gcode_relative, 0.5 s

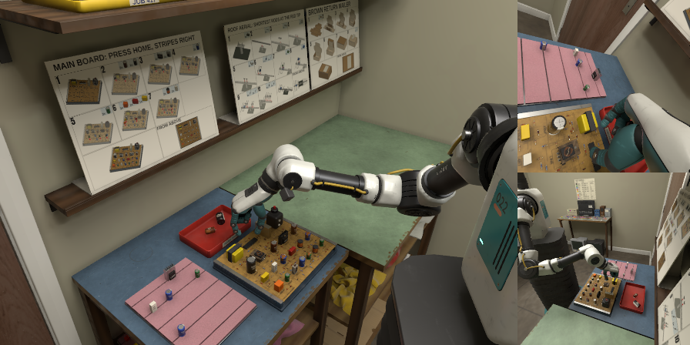R 452 -386 80, -1 0 -100, 97 26 -1, 21, tips 15 22 125, 15 71 126, 6 44 74, -10 40 66, -21 39 60. Base. Camera 303 387 735, 13 -85 -52, -99 -16 1

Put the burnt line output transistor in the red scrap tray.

G91 G1 X-17.3 Y8.6 Z-25.9 A-0.3 B-0.2 C39.7 S20.8
